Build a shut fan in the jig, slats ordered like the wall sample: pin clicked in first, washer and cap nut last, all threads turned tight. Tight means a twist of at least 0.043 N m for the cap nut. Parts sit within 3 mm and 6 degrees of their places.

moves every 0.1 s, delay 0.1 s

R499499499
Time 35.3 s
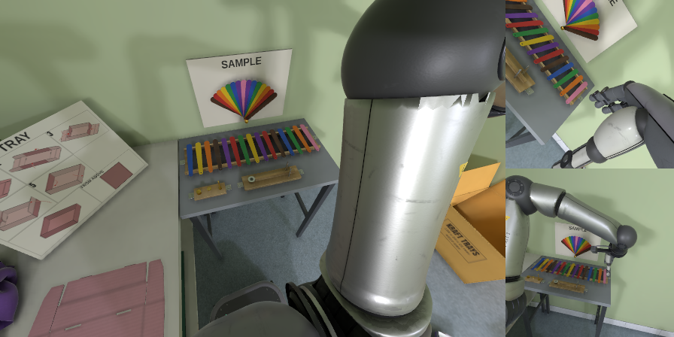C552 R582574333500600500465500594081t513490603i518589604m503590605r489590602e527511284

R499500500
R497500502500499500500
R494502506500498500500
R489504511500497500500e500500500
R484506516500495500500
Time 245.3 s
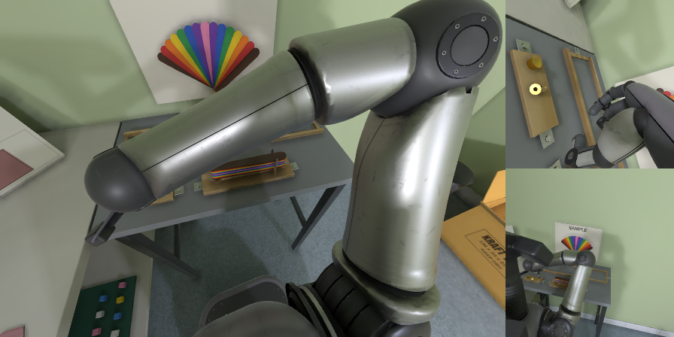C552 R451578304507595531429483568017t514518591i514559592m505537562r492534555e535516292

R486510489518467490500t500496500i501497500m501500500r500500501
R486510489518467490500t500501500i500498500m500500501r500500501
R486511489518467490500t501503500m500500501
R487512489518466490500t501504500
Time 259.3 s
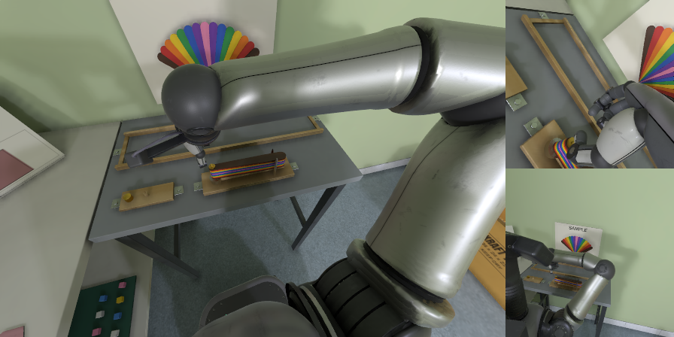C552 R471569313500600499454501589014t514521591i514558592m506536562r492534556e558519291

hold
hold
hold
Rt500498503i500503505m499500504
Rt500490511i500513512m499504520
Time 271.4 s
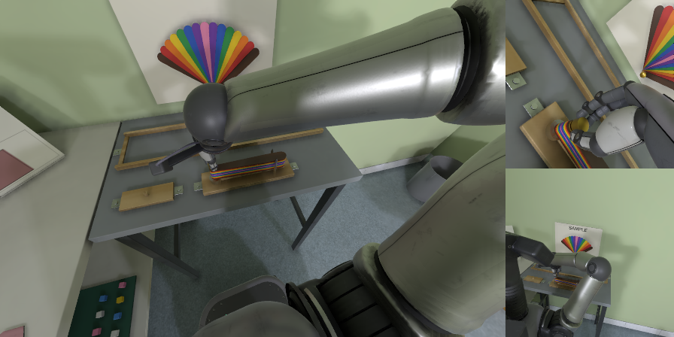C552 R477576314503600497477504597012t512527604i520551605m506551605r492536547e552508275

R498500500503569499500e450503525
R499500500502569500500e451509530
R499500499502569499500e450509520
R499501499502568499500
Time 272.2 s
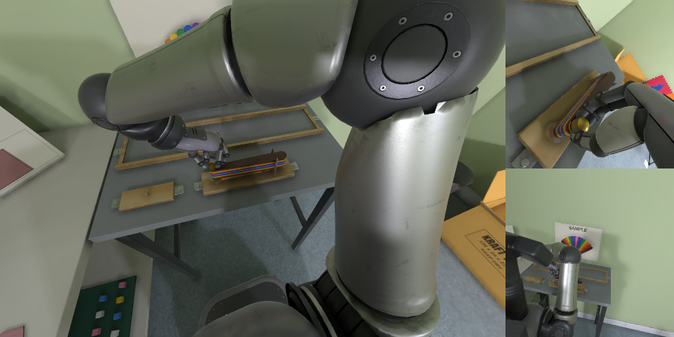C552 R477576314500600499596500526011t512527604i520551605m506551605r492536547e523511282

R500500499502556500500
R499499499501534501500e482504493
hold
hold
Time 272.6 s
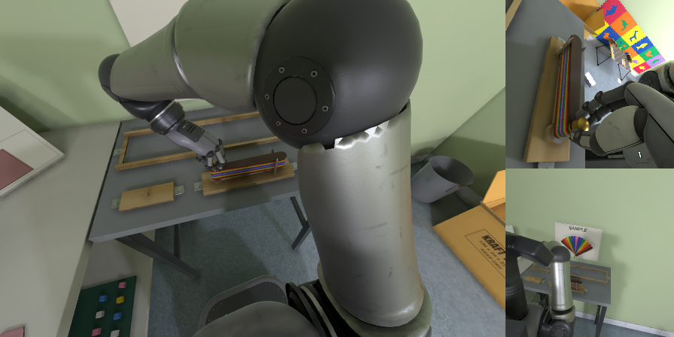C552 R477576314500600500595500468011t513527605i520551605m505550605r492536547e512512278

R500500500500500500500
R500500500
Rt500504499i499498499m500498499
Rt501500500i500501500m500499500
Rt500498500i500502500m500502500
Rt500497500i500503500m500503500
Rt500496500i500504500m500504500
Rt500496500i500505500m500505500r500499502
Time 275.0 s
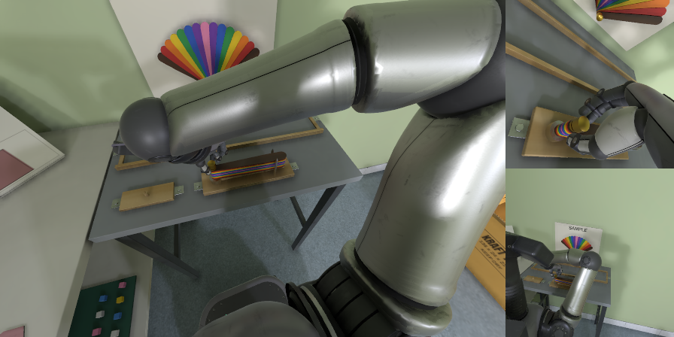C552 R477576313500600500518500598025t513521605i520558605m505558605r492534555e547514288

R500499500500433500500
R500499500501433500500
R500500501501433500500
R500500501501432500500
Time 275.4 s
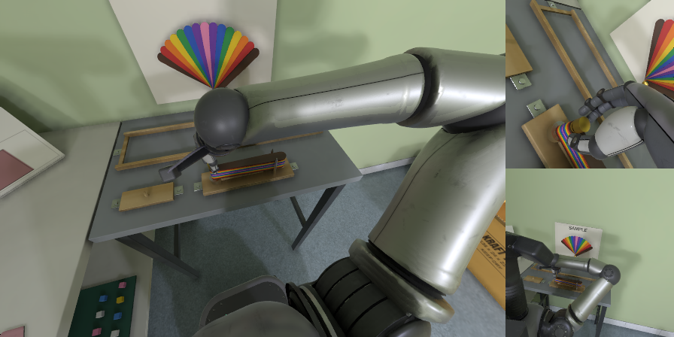C552 R477576313500600499442501581025t513521605i520558605m505558605r492534555e567527294

R500500501500432500500
R499499501500432500500e500535523
R499499501500432501500
R499499501500432501500
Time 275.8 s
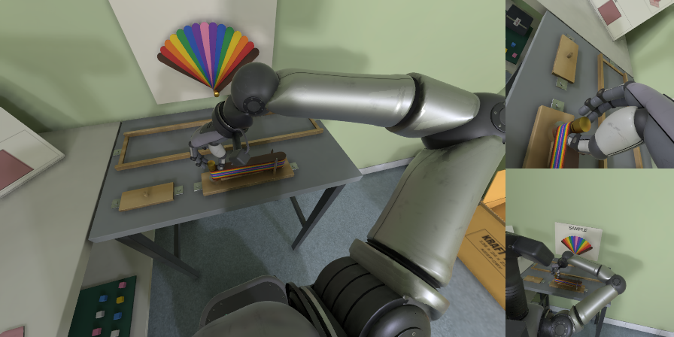C552 R477576314501600499400501505025t513521605i520558605m505558605r492534555e571543303

R499499500500431501500
R498499499500431501500e457513527
R498500499500431501500
R498500499500432501500
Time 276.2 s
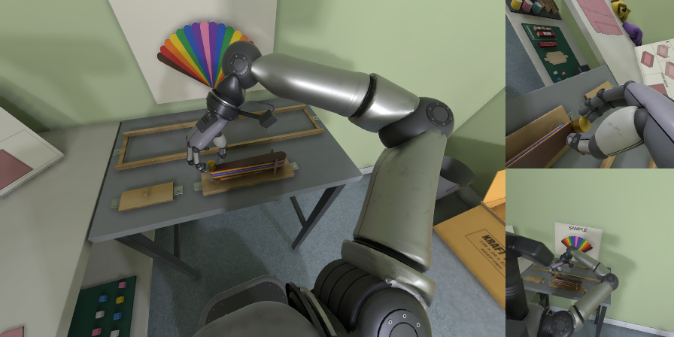C552 R477576314501600500428500431025t513521605i520558605m505558605r492534555e558548312

R498500499500432500500
R499499499500432500500
R499499499500444500500t500506500i500495500m500496500e456491502
R499499499500466500500
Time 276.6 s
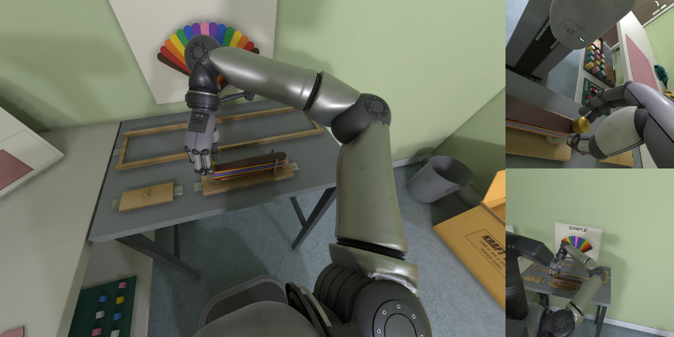C552 R477576314500600500500500400024t513521605i520558605m505558605r492534555e540548315

Rt499506500i500495500m500496500
Rt499504500i500495500m500495500
Rt500501499i500498500m500498500
Rt501505498i499498499
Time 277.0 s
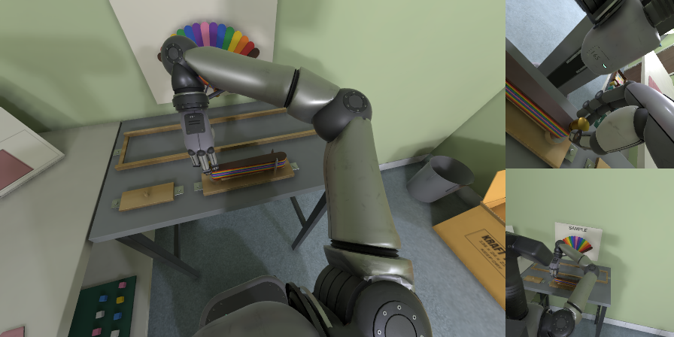C552 R477576314500600500521500402013t512526605i520552606m505553605r492534555e537546315

Rt501509497i499497498m500498498r500500498
Rt501512496i499495498m500497498
R500499499500511500500t501511497r500500497e509491496
R500499499500533500500m500497499
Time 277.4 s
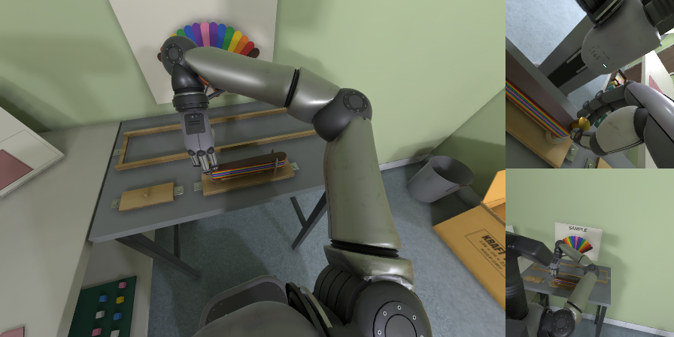C552 R477576314500600500518500402011t513528604i520552605m505552604r492534553e538545315

R501499499501553500500r500500498
R501499499500564500500m499496499r500500498
R500499499500567500500t501509497r500500498
R500499499500568500500
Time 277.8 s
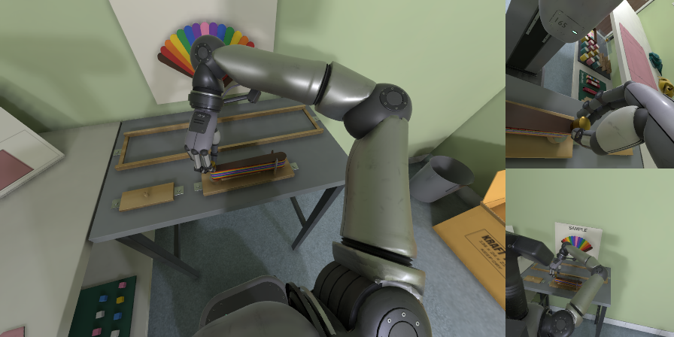C552 R477576314500600501452501412011t512529604i520552605m505552605r492534551e554542311

R500499499500568500500m500496498r500500498
R500499499500568501500
R499499499500567501500e536485469
R499499498500567501500r500501499
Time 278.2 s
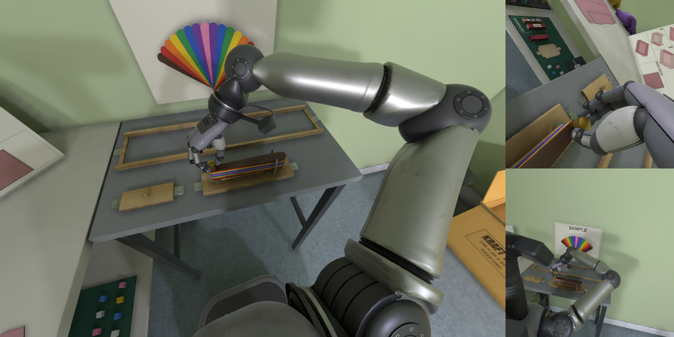C552 R477576314501600500406501465011t512529604i520552605m505552604r492534549e566538304

R499499498500567501500e512468464
R498499498500568501500
R499499499500568501500r500501499e482450457
R499499499500568501500e471457468
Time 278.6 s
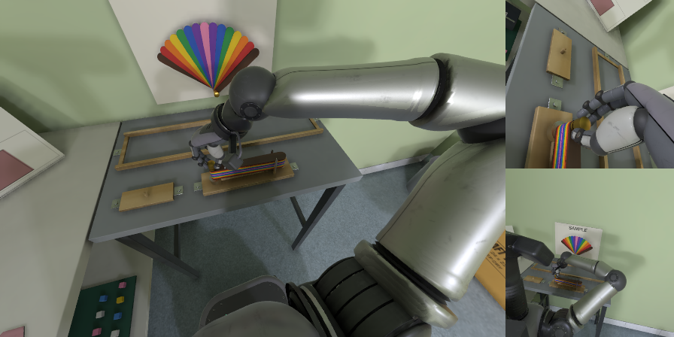C552 R477576313501600500414501552011t512529604i520552605m505552604r492535548e570523288

R499499500501569500500e464470486
R499499500501569500500e457482504
R499499501501569501500e451491516
R498499500501568501500e445490512
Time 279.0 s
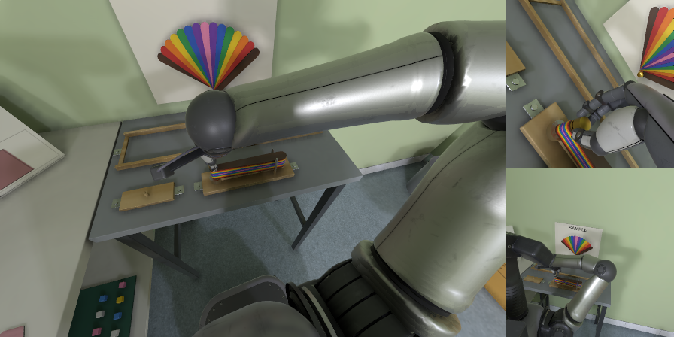C552 R477576314501600499469501595011t512529604i520552605m505552604r492536547e561516285

R498499500501568500500
R499499499501568500500e438487492
R499499499501568500500
R499499499501568500500
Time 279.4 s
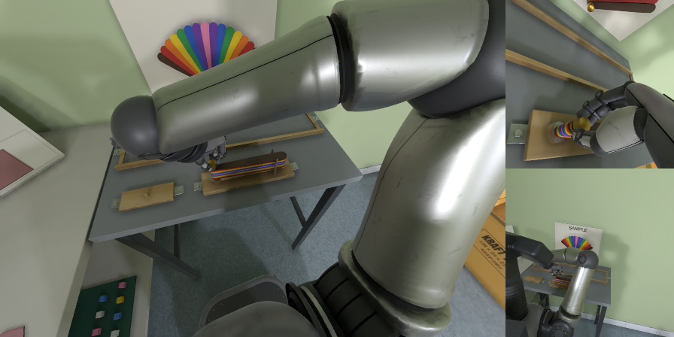C552 R477576314500600500547500588011t512529604i520552605m505552604r492536547e541511286

R499499500500568500500
R499499500500568499500
R500499500500567499500e455503486
R500499499500567499500e455503481
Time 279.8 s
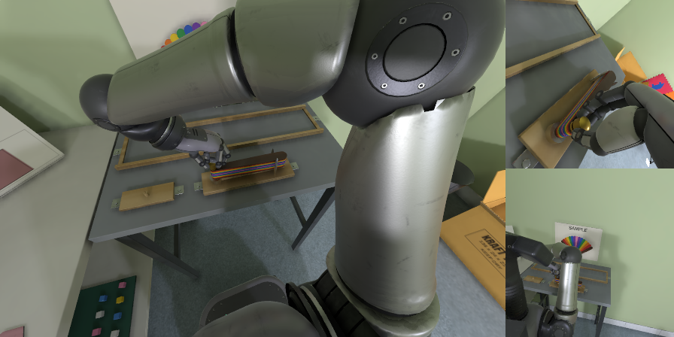C552 R477576314500600499597500525011t512529604i520552605m505552604r492536547e523511283

R499498499501555500500t502508498
R499499499501533501500
hold
R500499500500503500500
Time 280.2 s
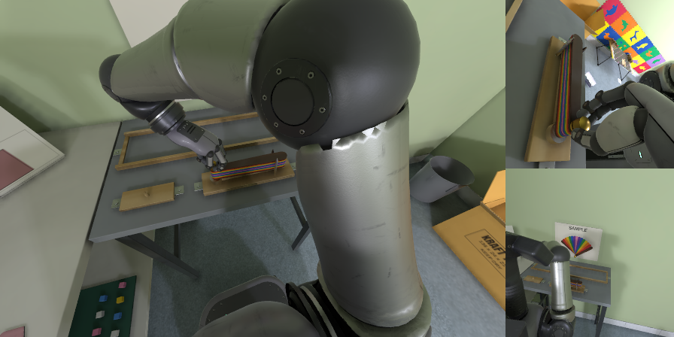C552 R477576314500600500595500468011t512529604i520552605m505552604r492536547e511512278

hold
hold
R500499499
hold
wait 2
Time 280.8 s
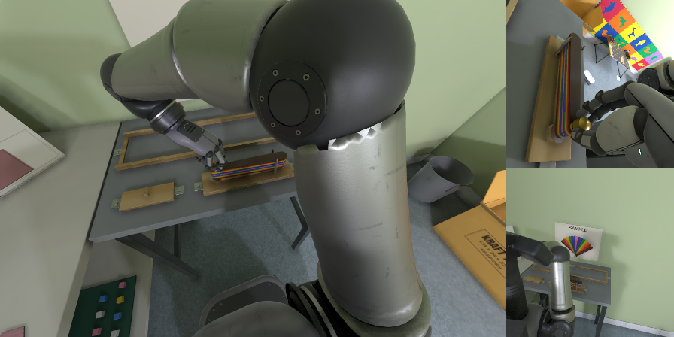C552 R477576314500600500594500467011t512528604i520552605m505552604r492536547e511513279

R501499499
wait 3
Rt501504499i499497499m500498499
Rt500501500i500501500m500499500
Rt500499500i500502500m500502500
Rt500497500i500503500m500503500
Rt500496500i500504500m500504500
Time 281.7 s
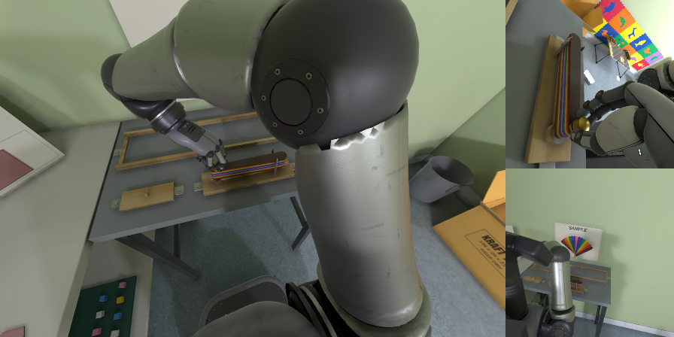C552 R477576314500600500594500467013t512527604i520553605m505553605r492536547e511513279

Ri500503500
Rt500497500m500501500r500499502
Ri500501500m500501500r500499504
R499499500500488500500t501498500r500498505
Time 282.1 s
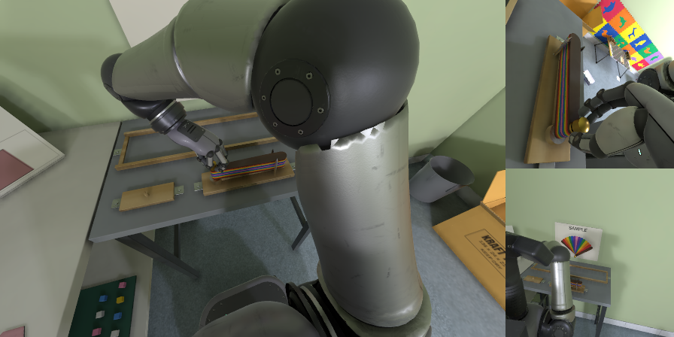C552 R477576314500600500594500467021t512523604i520557605m505556605r492535548e511513279

R500499499500467500500m500501501r500499505
R500499499500447500500r500500504e517488486
R501499498500437500500
R500499499500433500500e541488499
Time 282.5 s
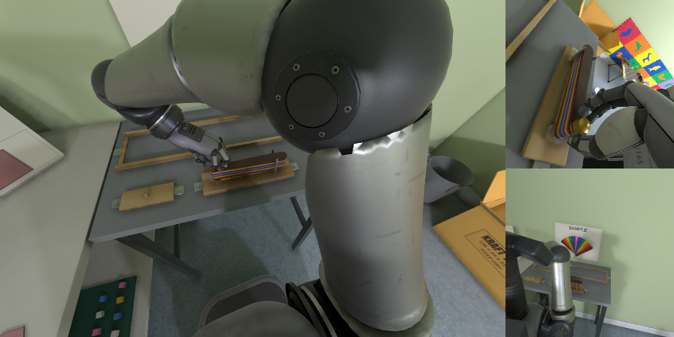C552 R477576314500600500600500497023t513521604i520557605m505558605r492534554e514510276

R500500499500432500500r500500501e554496517
R500500499500432500500e564506532
R500500500500433501500e566514535
R500499500500433501500e567522534
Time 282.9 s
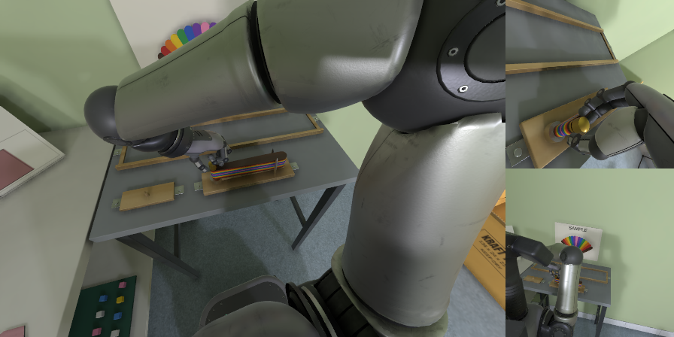C552 R477576313500600499563500577023t513521604i520557605m505558605r492534555e536509283

R500498500501433501500e566527528
R500499500501433500500
R500499500501433500500
R500500500500433500500e558544519
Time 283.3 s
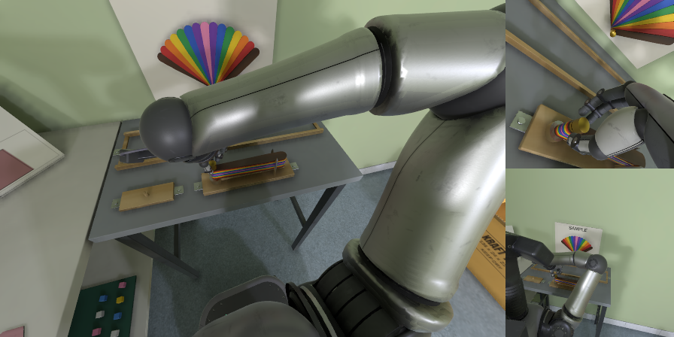C552 R477576313500600500498500600023t513521604i520557605m505558605r492534555e553516290

R500499500500432500500
R501500501500432500500
R500499501501432500500
R499500501501433500500
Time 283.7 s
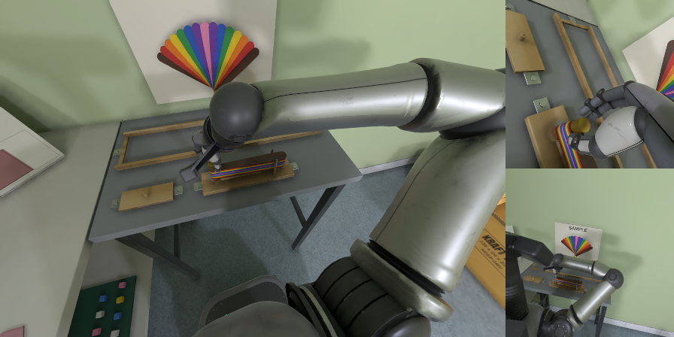C552 R477576313501600499420501560023t513521604i520557605m505558605r492534555e572535297

R499500501501433500500
R499500501500432501500
R499499500500431501500e476522527
R499499500500431501500
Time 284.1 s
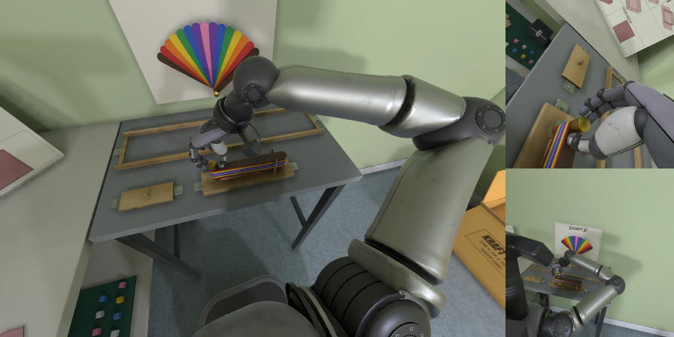C552 R478576314501600500400501495023t513521604i520557605m505558605r492534555e572542303

R499499499500431501500
R499500499500431500500e450511525
R498500499500432500500
R498500499500432500500
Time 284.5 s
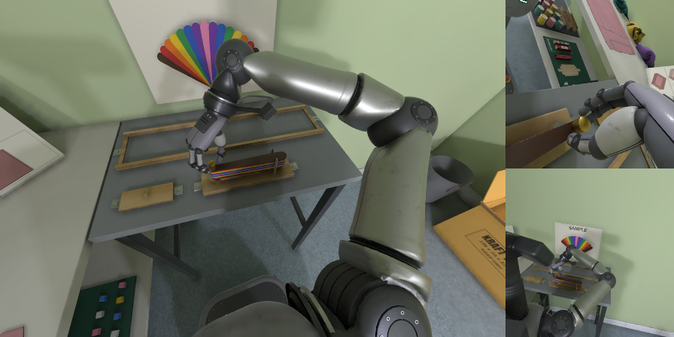C552 R478576314500600500436500424023t513521604i520557605m505558605r492534555e558547311

R499499499500432500500e446495508
R499499499500444500500t500505500i500496500m500495500e457488501
R499499499500466500500
Rt500505500i500496500m500494500
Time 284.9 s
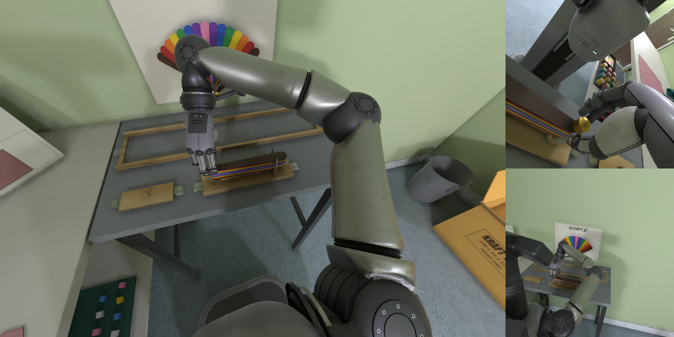C552 R477576314500600500508500400022t513522604i520556605m505556606r492534555e541547315

R501499499500496500500t500504500i500496500m500496500
Rt500502499i500499500m500498499
Rt500506498i499498499m500497498r500500498
Rt501507498i499498499m500497498
